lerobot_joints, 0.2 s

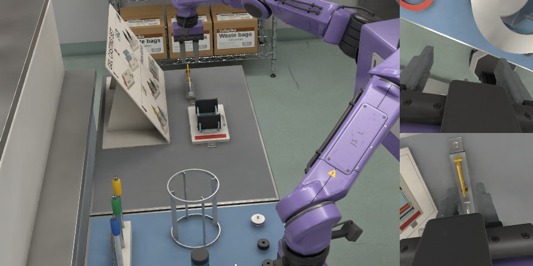R joints 110 49 -45 38 54 -83 57, 369 -775 86, -1 0 -100, -98 21 1, 30. L joints 147 -2 -24 91 36 -71 -9, 521 386 226, 0 0 -100, 0 -100 0, 94. Torso joints 691. Base. Camera 851 1001 1046, -23 -79 -56, -95 30 -4
{"right_j1.pos": 109.8, "right_j2.pos": 48.8, "right_j3.pos": -44.6, "right_j4.pos": 37.7, "right_j5.pos": 54.1, "right_j6.pos": -83.3, "right_j7.pos": 56.9, "right_grip.pos": 32, "left_j1.pos": 147.3, "left_j2.pos": -1.6, "left_j3.pos": -24.3, "left_j4.pos": 91.0, "left_j5.pos": 35.9, "left_j6.pos": -70.7, "left_j7.pos": -8.8, "left_grip.pos": 100, "t1.pos": 691.5, "forward.pos": 0.0, "left.pos": 0.0, "turn_left.pos": 0.0}

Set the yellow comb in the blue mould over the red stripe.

{"right_j1.pos": 108.8, "right_j2.pos": 49.2, "right_j3.pos": -43.9, "right_j4.pos": 37.2, "right_j5.pos": 54.2, "right_j6.pos": -82.5, "right_j7.pos": 56.7, "right_grip.pos": 32, "left_j1.pos": 147.3, "left_j2.pos": -1.6, "left_j3.pos": -24.3, "left_j4.pos": 91.0, "left_j5.pos": 35.9, "left_j6.pos": -70.7, "left_j7.pos": -8.8, "left_grip.pos": 100, "t1.pos": 691.6, "forward.pos": 0.2, "left.pos": 0.0, "turn_left.pos": 0.0}
